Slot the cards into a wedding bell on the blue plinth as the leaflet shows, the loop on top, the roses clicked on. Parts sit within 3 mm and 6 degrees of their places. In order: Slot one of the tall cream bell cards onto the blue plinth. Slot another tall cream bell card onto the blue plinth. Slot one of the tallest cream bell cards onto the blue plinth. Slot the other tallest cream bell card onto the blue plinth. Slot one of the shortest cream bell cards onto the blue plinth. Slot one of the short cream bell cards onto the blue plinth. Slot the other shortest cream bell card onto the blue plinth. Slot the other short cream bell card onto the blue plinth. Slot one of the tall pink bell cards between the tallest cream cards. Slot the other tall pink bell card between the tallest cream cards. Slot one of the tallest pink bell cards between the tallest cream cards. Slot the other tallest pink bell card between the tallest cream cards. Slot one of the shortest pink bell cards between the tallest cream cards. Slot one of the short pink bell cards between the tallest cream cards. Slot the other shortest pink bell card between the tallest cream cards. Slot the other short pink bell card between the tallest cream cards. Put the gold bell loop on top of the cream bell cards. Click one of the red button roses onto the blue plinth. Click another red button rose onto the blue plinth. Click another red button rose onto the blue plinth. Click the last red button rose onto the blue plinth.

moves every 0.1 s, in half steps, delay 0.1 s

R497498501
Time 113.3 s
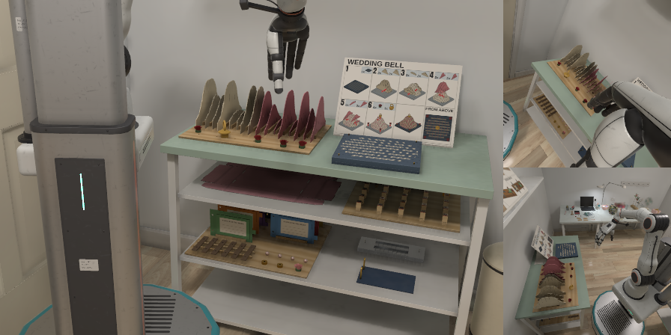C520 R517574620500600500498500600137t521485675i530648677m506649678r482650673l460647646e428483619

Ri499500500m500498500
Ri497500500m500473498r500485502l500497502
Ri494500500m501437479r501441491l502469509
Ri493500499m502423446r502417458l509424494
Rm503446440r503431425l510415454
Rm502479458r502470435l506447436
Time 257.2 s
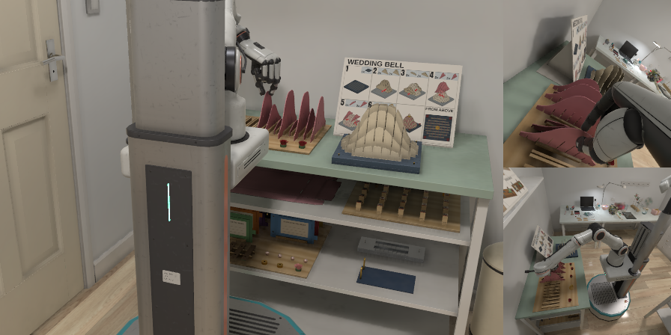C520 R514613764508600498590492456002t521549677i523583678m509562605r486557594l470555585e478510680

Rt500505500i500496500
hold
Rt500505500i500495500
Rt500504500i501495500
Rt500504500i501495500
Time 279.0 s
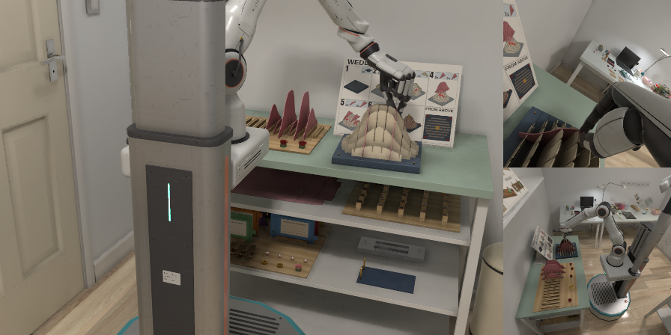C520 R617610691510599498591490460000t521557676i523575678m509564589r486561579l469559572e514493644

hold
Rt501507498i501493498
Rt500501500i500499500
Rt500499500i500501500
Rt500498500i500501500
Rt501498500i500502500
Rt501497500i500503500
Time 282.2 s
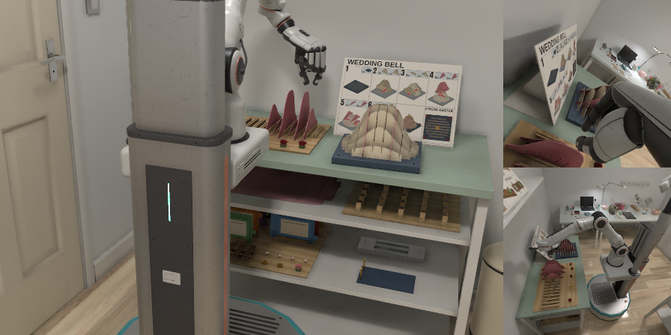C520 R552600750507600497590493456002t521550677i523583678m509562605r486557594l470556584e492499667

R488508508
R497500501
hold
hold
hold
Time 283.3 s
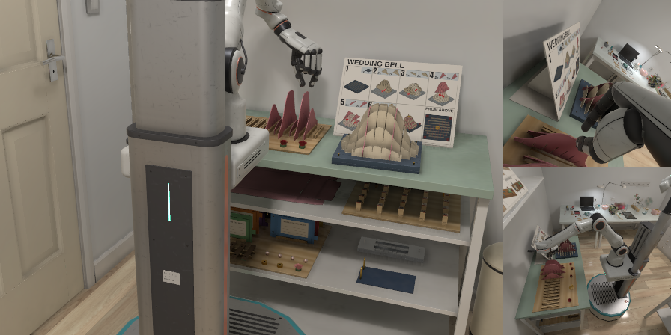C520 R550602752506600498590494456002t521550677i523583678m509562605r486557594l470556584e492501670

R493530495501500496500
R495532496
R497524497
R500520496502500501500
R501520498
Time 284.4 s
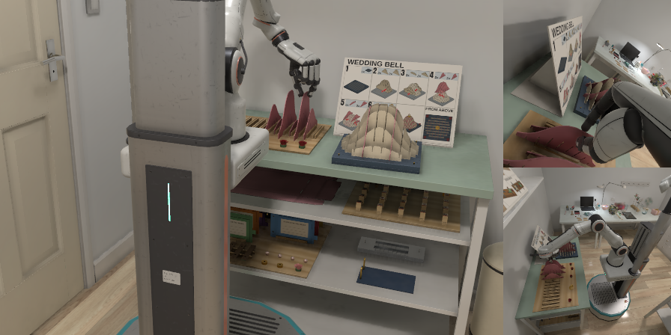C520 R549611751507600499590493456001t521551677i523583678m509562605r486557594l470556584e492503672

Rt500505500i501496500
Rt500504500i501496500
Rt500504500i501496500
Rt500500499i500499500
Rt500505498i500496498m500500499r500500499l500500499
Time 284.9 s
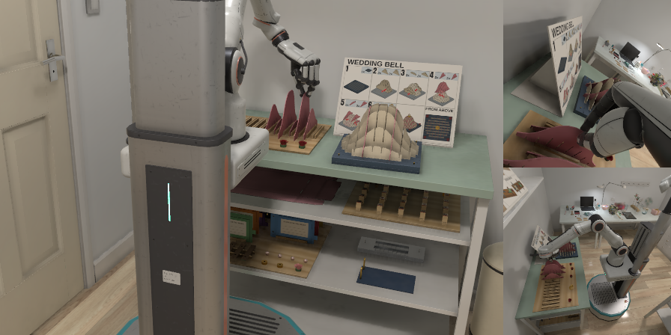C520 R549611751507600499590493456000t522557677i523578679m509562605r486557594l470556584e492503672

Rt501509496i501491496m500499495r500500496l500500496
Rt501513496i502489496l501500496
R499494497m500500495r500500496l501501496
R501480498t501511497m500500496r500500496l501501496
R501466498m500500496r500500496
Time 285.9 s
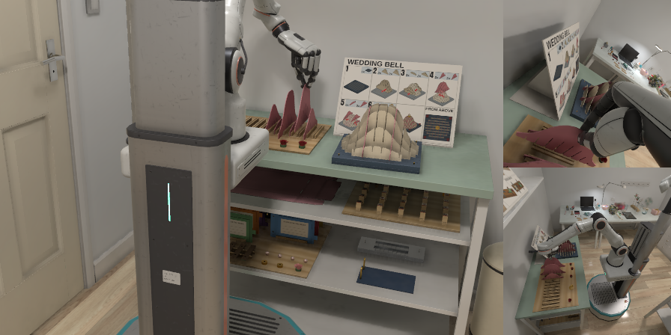C520 R549603751507600499590493456000t522559676i524577678m509562593r486557583l470558575e491501669

Ri501489496m500501497r499502498l500501498
R499492497
R500466496
R501434496m500501499r500502499
R504408495
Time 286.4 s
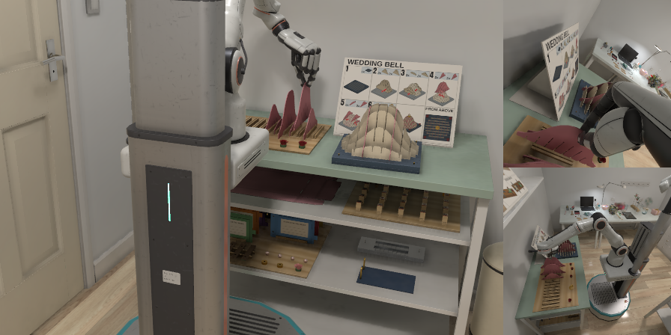C520 R549600751507600499590493456000t522559676i523577678m509563589r486559580l469559572e491500668

R511398489
R528400472
R546408454498500499500
R564434435
R577460423
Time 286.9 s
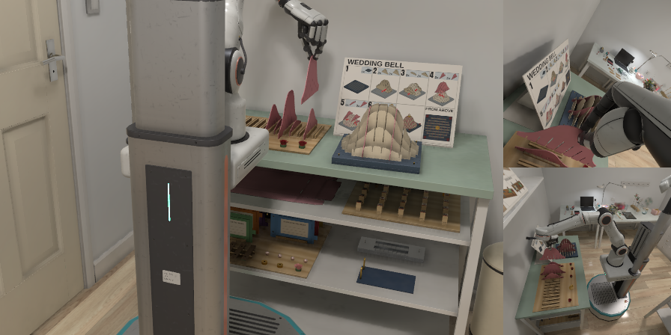C520 R556573744508600499590493456000t522559676i523577678m509564589r486561580l469559572e492491655

R584478417
R585482415499498497500
R586484413
R585484415
R584486417499500497500
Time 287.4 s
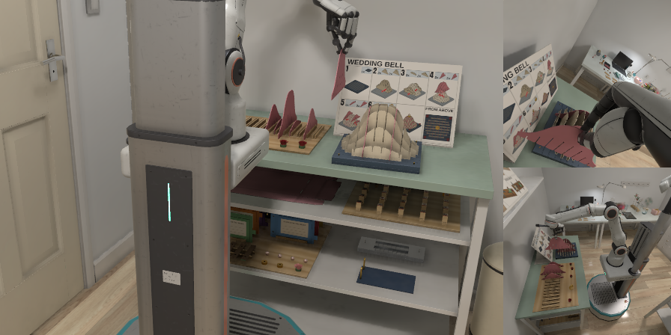C520 R577568724507600499590493458000t522559676i523577678m509564589r486561580l469559572e494486644

R582486416
R574486426500498496500
R564488435
R553492446
R546498454499500497500
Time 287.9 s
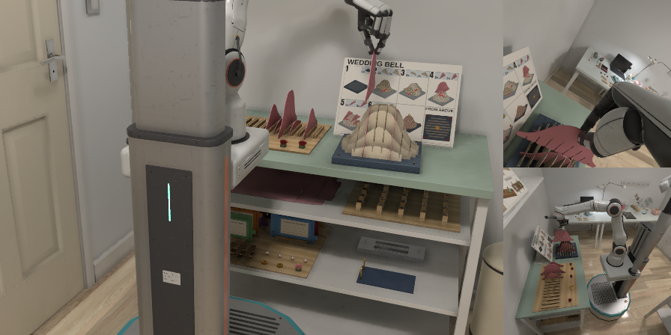C520 R600564702508600499591492459000t522559676i523577678m509564589r486561580l469559572e497483634

R539502461
R529506469
R520512478499500497500
R510514487
R505510493
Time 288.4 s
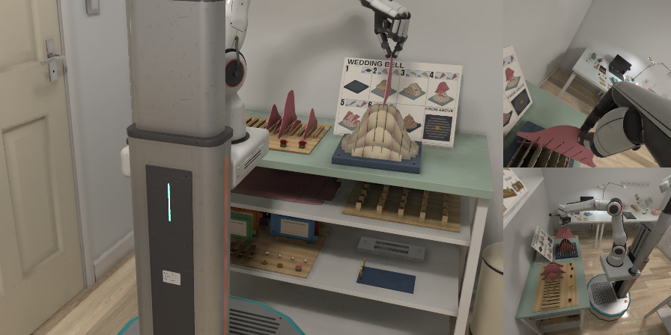C520 R609566694509600498591491459000t522559676i523577678m509564589r486561580l469559572e499483633

R501504496
R499502497
R498500499
hold
hold
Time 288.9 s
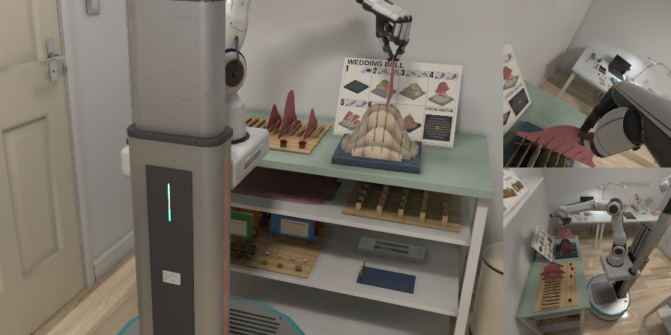C520 R610568693510599498591490459000t522559676i523577678m509564589r486561580l469559572e500484633

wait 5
R496498499
hold
hold
hold
R503504499502498501500
R504512501502496501500
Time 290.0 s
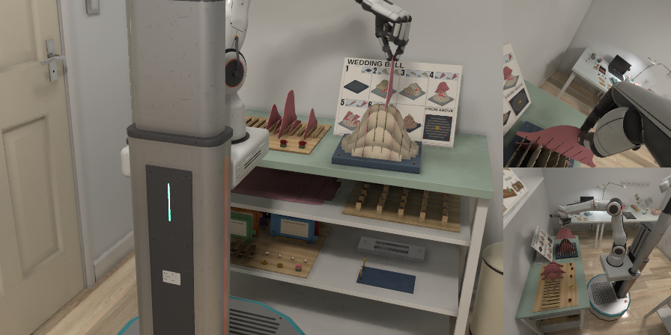C520 R610568693510600498591490459000t522559676i523577678m509564589r486561580l469559572e500484633

R502514501
R498514499
R499518497
R498526499
R498536499
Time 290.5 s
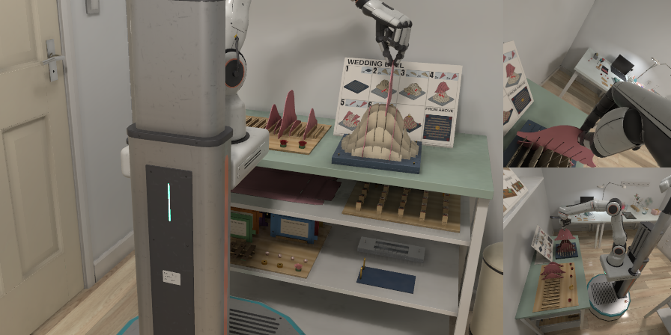C520 R610572693509600499592491461000t522559676i523577678m509564589r486561580l469559572e500484633

R498542499
R499546497
R499548497
R499544497
R498540499
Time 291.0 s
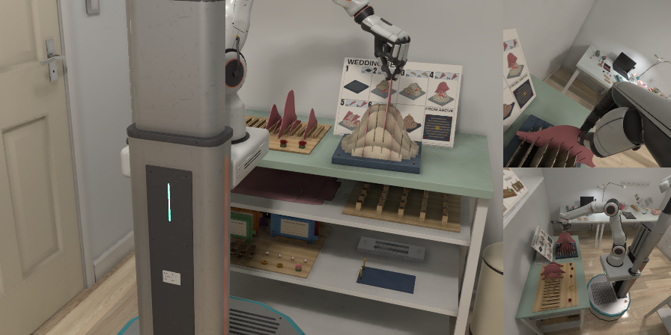C520 R610584693509600498591491461000t522559676i523577678m509564589r486561580l469559572e503485636

R498542499
R498544499
R498546499
R498546499
R498546499
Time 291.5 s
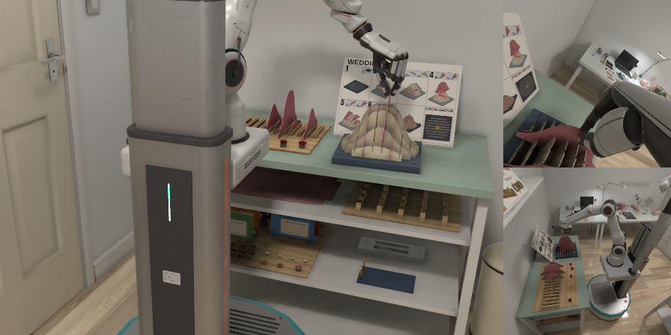C520 R610598694509600498591491461000t522559676i523577678m509564589r486561580l469559572e507488640

R499546497
R499536497
R499522497
R501508498
hold
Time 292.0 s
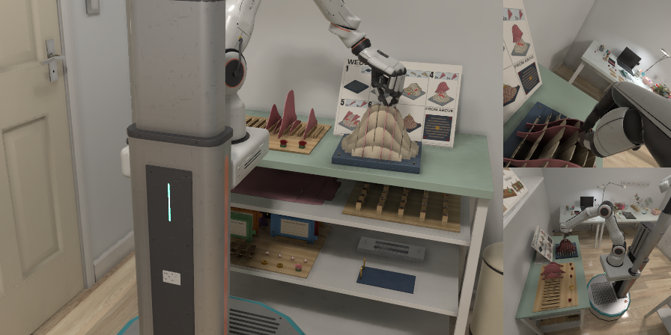C520 R610608694510600499591491461000t521559676i523577678m509564589r486561580l469559572e510490643

hold
Rt501508497i501492497
Rt500503499i500497499
R498500499t500499500i500501500
Rt500499500i500502500
Rt500498500i500502500
Rt500498500i499503500
Rt500498500
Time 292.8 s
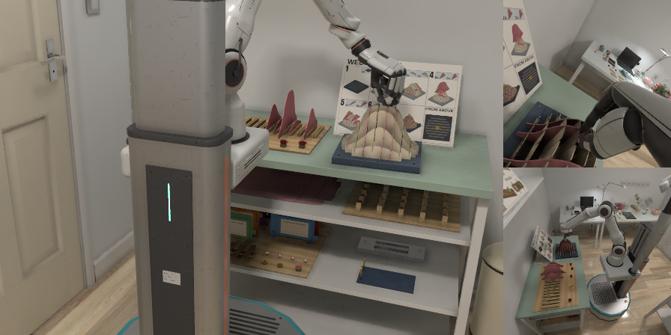C520 R610608694510600499591491461000t521556676i523579678m509564589r486561580l469559572e510490643

Ri500501500
R501494498t500497500i500501500m500498507r500500504l501498505
R498478499m500499506r500498505l500498504
R495462502t500496500i499503500m499499511r500497510l501497508
R479458515m499500506l500499505
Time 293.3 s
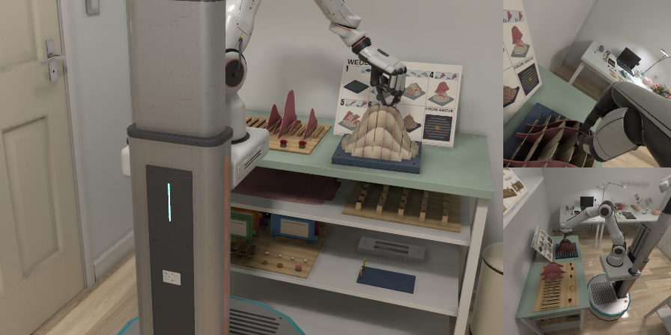C520 R610604694510600499591491461000t521552676i523581678m509562596r486558586l469557577e508489642

R457466533m499501505r500500505l500500504
R436480552499502502500m500500503r500500503l500500502
R421492566m500500503r500500503l501500502
R411498573499502502500m500500503l501500502
R408500576m500500503r500499502l501500502
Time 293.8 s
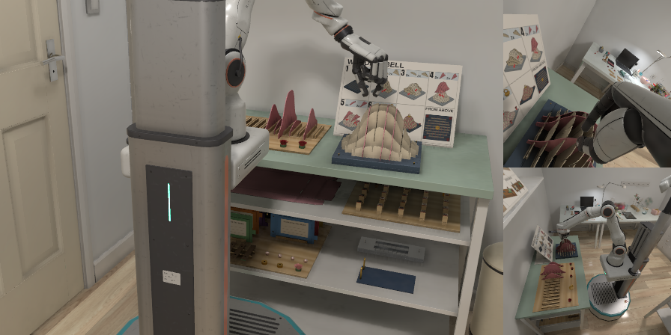C520 R593599709510600499591491459002t521550676i522583678m509562603r486558593l469556583e502488645

R407500579
R407500579499502504500l500499501
R407500579l500499501
R407502578500502504500
R405502577
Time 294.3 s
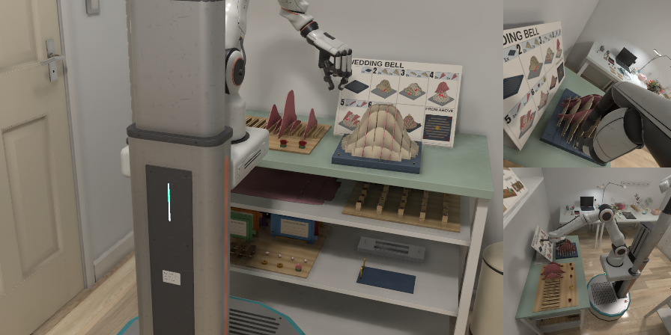C520 R567599730509600498590491458002t521550676i522583678m509562605r486557594l469555585e495492655

R407500578
R410500576
R417502570501502503500
R427504561
R439506551500500504500
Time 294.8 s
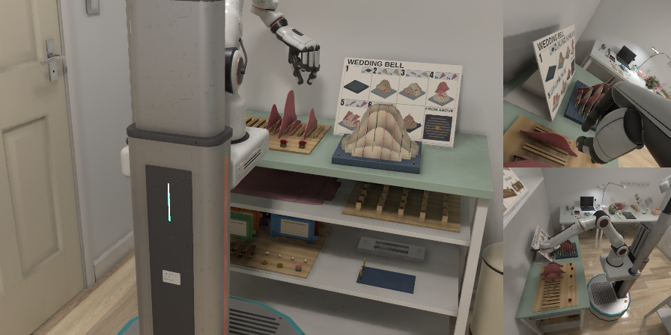C520 R544599750508600497590491456002t521550676i522583678m509562605r486557594l470555585e488499668

R455512538
R465516529501500503500
R482512514
hold
hold
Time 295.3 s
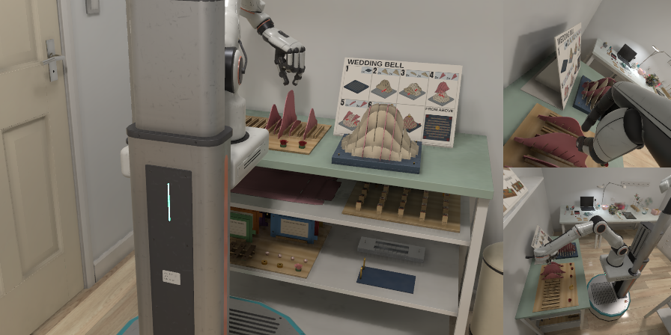C520 R535602757507600497590492456002t521550676i522583678m509562605r486557594l470555585e486503673

hold
hold
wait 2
R503498499
hold
hold
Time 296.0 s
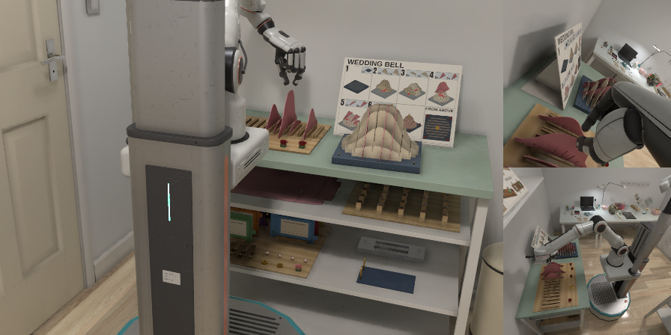C520 R536602757507600498590493456002t521550676i522583678m509562605r486557594l470555585e486503673

hold
R497516497
R495530496503500499500
R497532497
R499522497
R501520496
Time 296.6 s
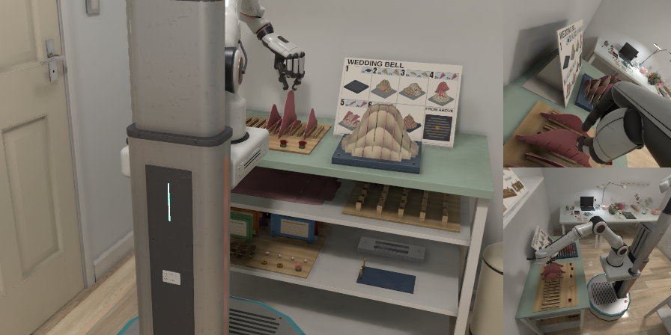C520 R535607757507600498590493456002t521550676i522583678m509562605r486557594l470555585e486504674

R501520496
hold
hold
R501496498
Rt500504500i500497500
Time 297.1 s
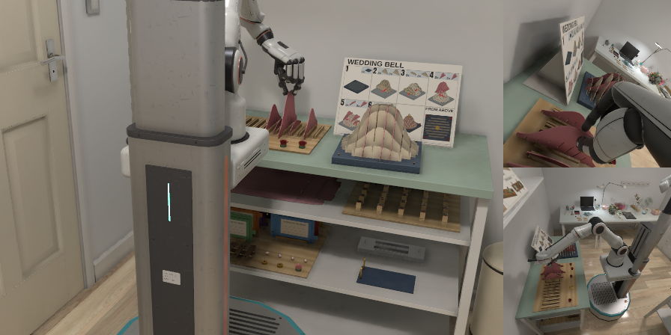C520 R535611757507600498590493456002t521550676i522583678m509562605r486557594l470555585e486505675

hold
Rt500504500i500496500
Rt500504500i500496500
Rt500504500
Rt500504500i500496500
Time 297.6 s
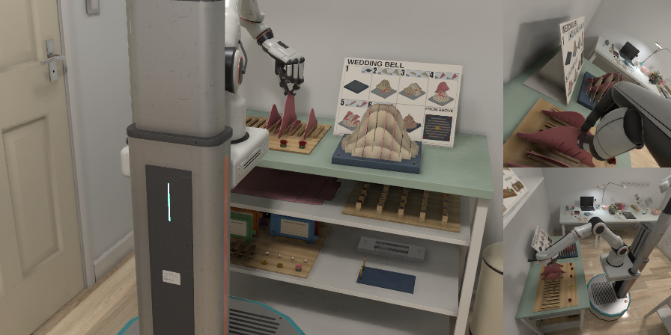C520 R535611757507600499590493456000t521555676i523579678m509562605r486557594l470555585e486505675

Rt500504500i500496500
Rt501503499i501496499r500500499l501500499
Rt501507497i501492497m500500496r500500496l501501497
Rt501511495i502489495l501501496
R501490498m500500495r500500496l501501496
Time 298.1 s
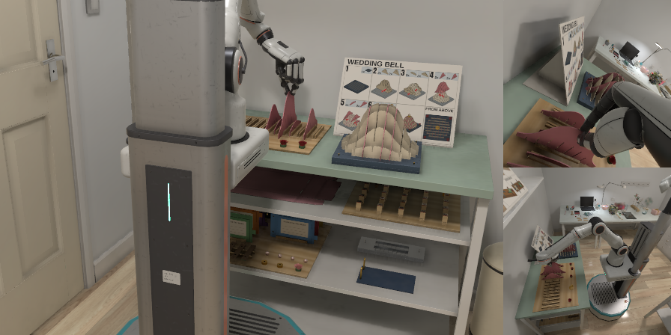C520 R535611757507600499590493456000t521557676i523576678m509562603r486557592l470556582e486505675

R501472498t501512496i502489496m500500496r500500496l501501496
R501460498m500500496r500500496
R499460497m500500496r500501496l500501497
R499472497m500500496r500501496l500501497
R501486498m500500496r500501496l500501497
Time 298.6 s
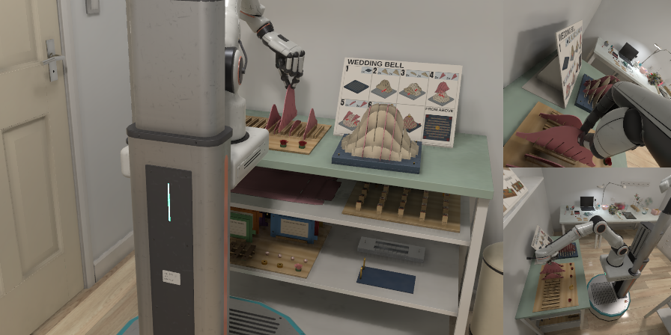C520 R535604756507600499590493456000t521558676i523576678m509563597r486557586l470557577e486503673

Rm500500496r499501496l500501497
Rm500500496l500501497
Rm500501496r499502498
R502484494
R508454490
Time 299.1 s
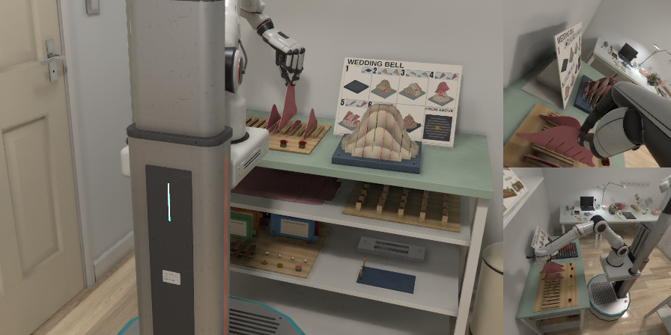C520 R535603756507600498590493456000t521558676i523576678m509563590r486559581l469559573e486502672

R521432478r500502499
R541428462
R559438444498500499500
R574448432
R580460426
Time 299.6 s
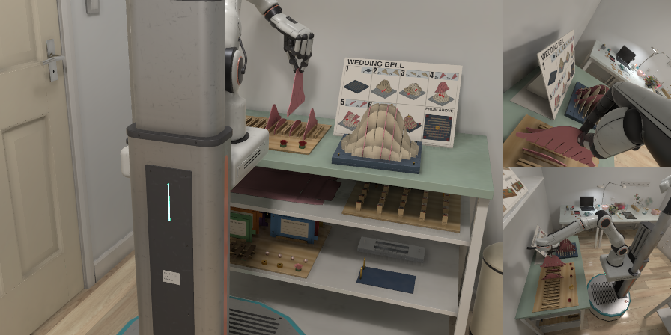C520 R544588749507600499590493457000t521558676i523576678m509564589r486561580l469559572e488495663

R583464425499498497500
R581466424499498497500
R581466424
R583466425
R581466424499500497500
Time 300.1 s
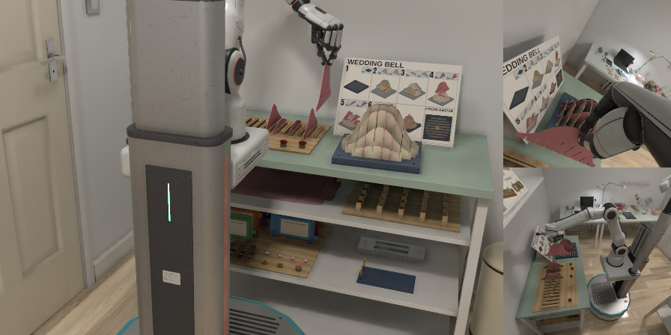C520 R566578729507600498590493458000t521558676i523576678m509564589r486561580l469559572e492487647

R581466424499498497500
R580466426
R575468430
R565472438497500497500
R557476447
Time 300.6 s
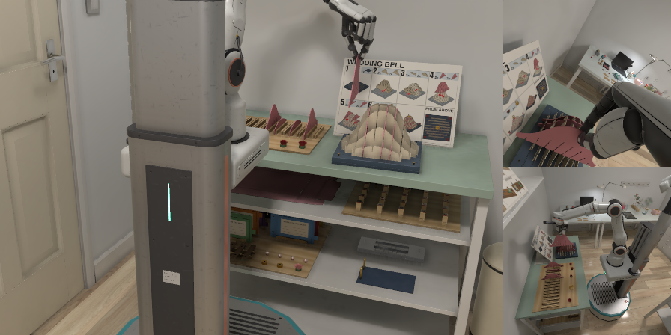C520 R590569708507600498591493459000t521558676i523576678m509564589r486561580l469559572e495483635

R550482455
R541488462
R532496467
R525502475
R517508483
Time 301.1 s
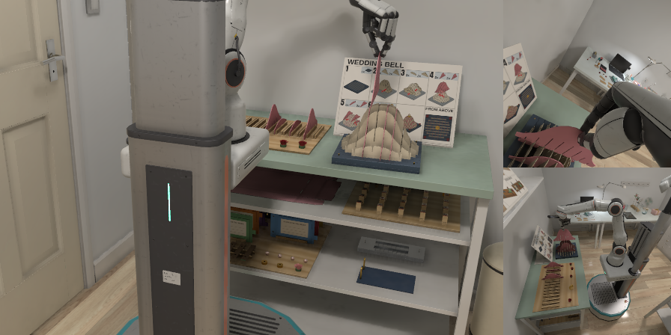C520 R602566697508600497591492459000t521558676i523576678m509564589r486561580l469559572e497483633

R508510490
R502508494
hold
R501500498
hold
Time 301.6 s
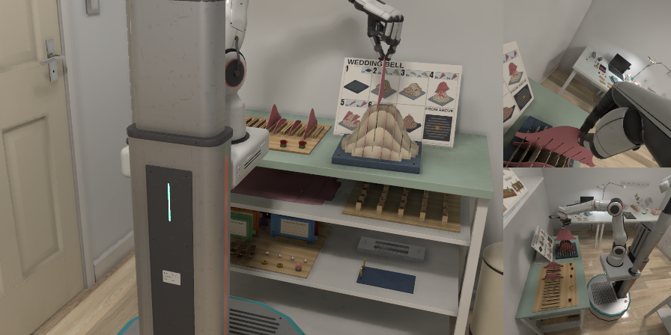C520 R604568695509600497591491459000t521558676i523576678m509564589r486561580l469559572e498483633

hold
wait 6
R496498499
hold
hold
hold
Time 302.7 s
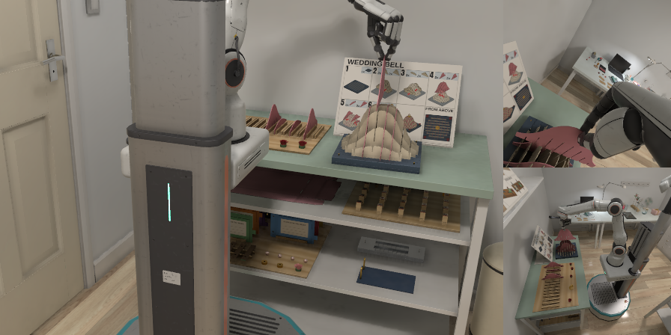C520 R604568695509600497591491459000t521558676i523576678m509564589r486561580l469559572e497483633

R500504500
R499510502501500498500
R500514500
R498516499
R499522497t502511497
R498528499
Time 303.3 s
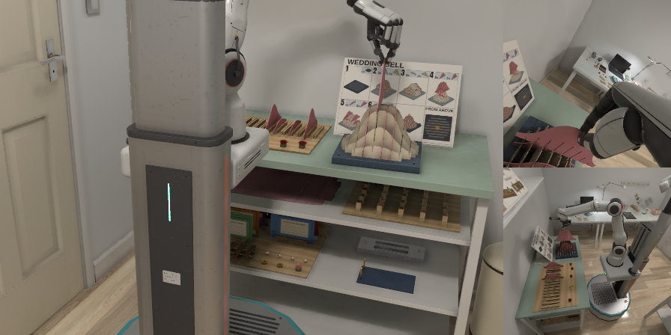C520 R604571696510600497591490459000t521558676i523576678m509564589r486561580l469559572e498483633

R499538497
R498544499
R498546499
R498546499
R497544497
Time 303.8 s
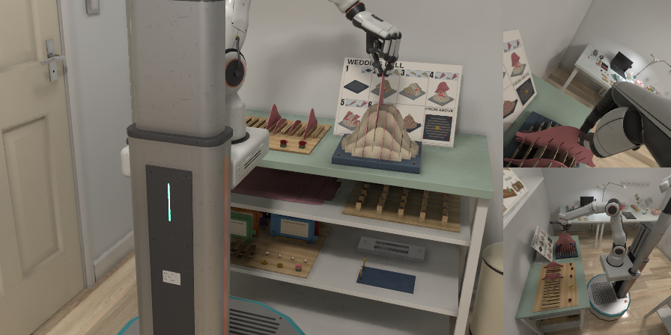C520 R604583696509600497591490459000t522558676i523576678m509564589r486561580l469559572e501485637

R499538497
R499540497
R498546499502500501500
R496552499
R498554499
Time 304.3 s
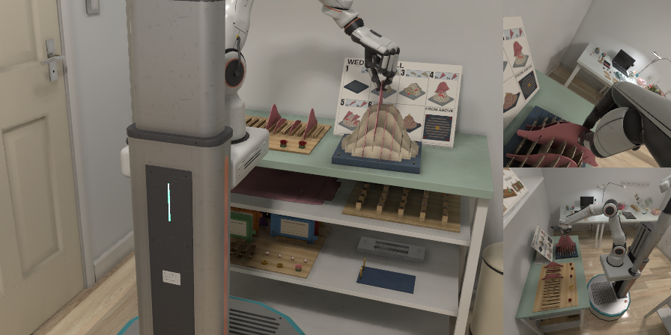C520 R604595696510600498591490459000t521558676i523576678m509564589r486561580l469559572e504487640

R499556497
R497552497
R495556496
R496560499
R501550498
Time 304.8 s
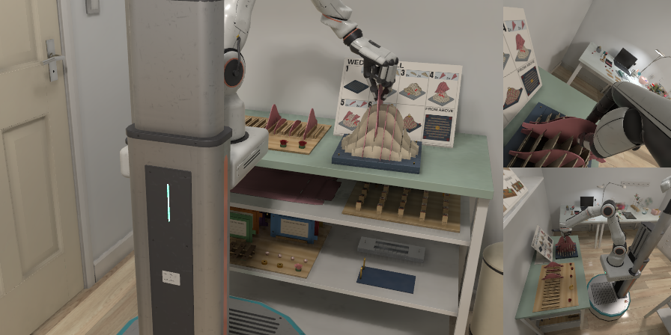C520 R603604696509600498591491459000t521555677i524574677m509564587r486561580l469559572e507489643

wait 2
R499508497
R499504497
R499500497t501511497i501494498
Rt500504499i500498499
Rt500499500i500501500
Rt500499500i500501500
Rt500498500i500502500
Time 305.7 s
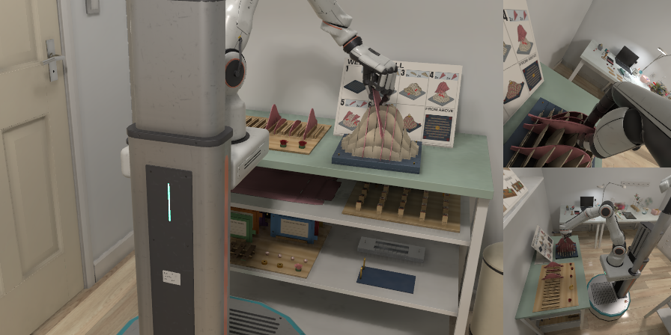C520 R604606696509600498591491459000t521553677i524575677m509564589r486561579l469559572e507489643

R498500499t500498500i499503500
Rt500497500i499503500
hold
Ri500501500
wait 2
R499488497r501500500l499500500
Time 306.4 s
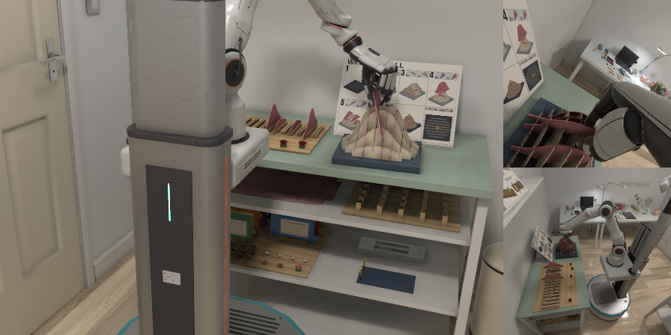C520 R604606696509600498591491459000t520550677i523577677m509564589r486561579l469559572e507489643

R499476497
R499468497m500500501r500500501l500499501
R499466497500498500500
R499468497
R500470496502500501500i500502501m500498504r499499502l502498503
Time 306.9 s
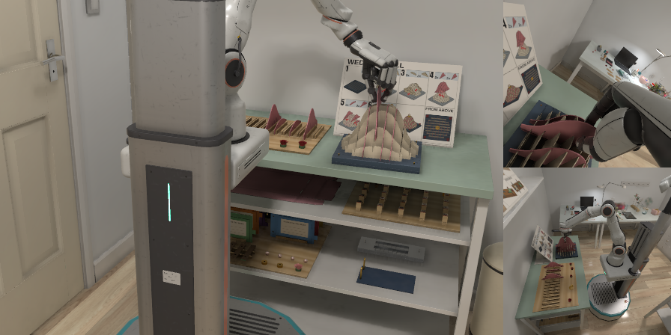C520 R604601696509600498591491460000t520550677i523578677m509564590r486561580l468558573e505488641

R500468496t501501499i500503501m500500506r499500505l502497504
R500468496i499503501m500500507r500497508l501498507
R499470497m500500504r500499504
R499474497m500497507r500500503l501499504
R499484497m500498506r500500503l501500503
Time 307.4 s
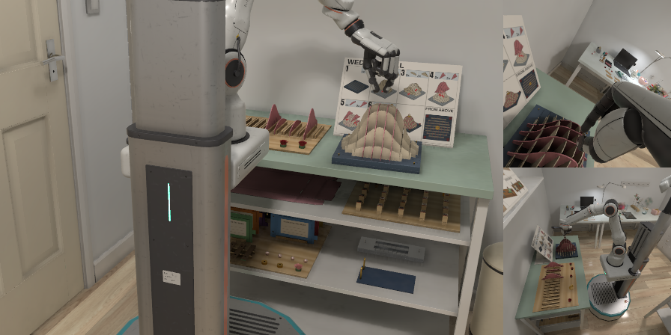C520 R604592695509600499591491460000t521551676i523581678m509563598r486559588l469555580e502485637

hold
R498498499m500501503r500500503l500500502
Ri500501500r500499502l500500502
R495498502t500499500i500502500r500499502
R477500519r500499502
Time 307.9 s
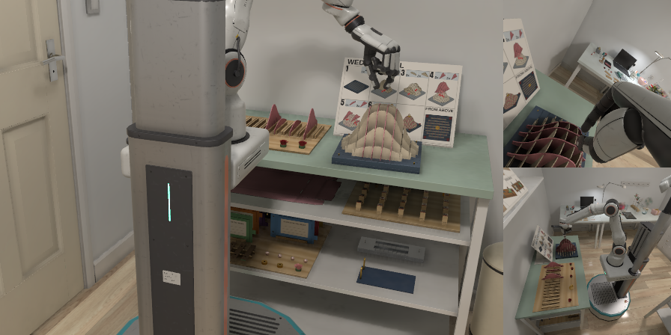C520 R604591695509600499591491460000t521551676i523581678m509562605r486558592l470555584e502485637

R454504540t500499500
R436516559
R428530568499502502500
R424540573499502502500
R421542576
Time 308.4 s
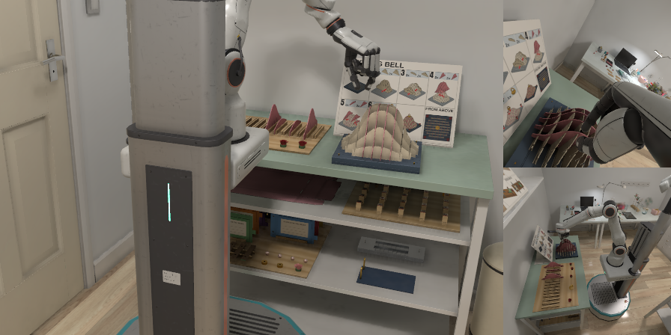C520 R587597711509600498591491459001t521550676i523583678m509562605r486557593l470555585e499487645

R419540576
R418542577499502502500
R418542577
R418542577
R419540576
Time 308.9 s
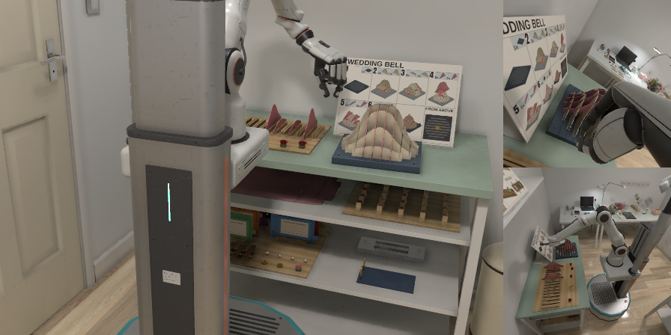C520 R565608733509600497590490458001t521550676i523583678m509562605r486557593l470555585e496495661

R421542576501502503500
R427544570
R434546564
R446548550
R459550538
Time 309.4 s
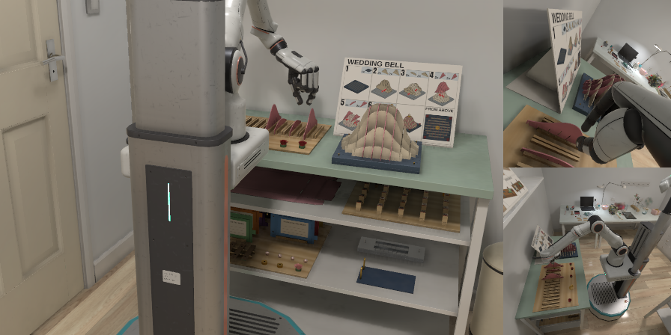C520 R545621751509600496589490456001t521550676i523583678m509562605r486557593l470555585e491507676

R476548523
R490542509
R497526501
hold
hold
